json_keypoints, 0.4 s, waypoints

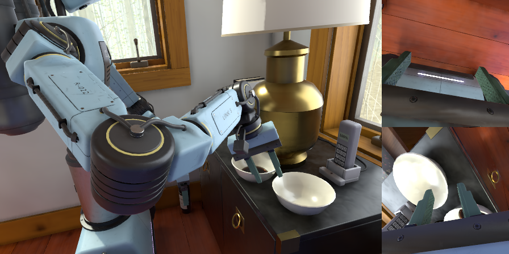R 465 -323 627, 35 -15 -93, -85 37 -38, 40. L 293 19 363, 0 0 -100, 0 -100 0, 110. Camera 197 -754 955, 18 91 -36, 97 -23 -8
{"right": {"points": [423.4, -305.9, 738.4, 490.6, -334.5, 638.5, 439.2, -312.4, 615.9]}, "left": {"points": [292.8, 19.6, 483.5, 292.8, -45.5, 363.5, 292.8, 84.5, 363.4]}}

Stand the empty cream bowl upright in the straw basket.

{"right": {"points": [431.8, -308.2, 720.6, 499.6, -337.0, 621.1, 448.1, -315.4, 598.1]}, "left": {"points": [292.9, 19.5, 482.3, 292.9, -45.6, 362.3, 292.8, 84.4, 362.3]}}
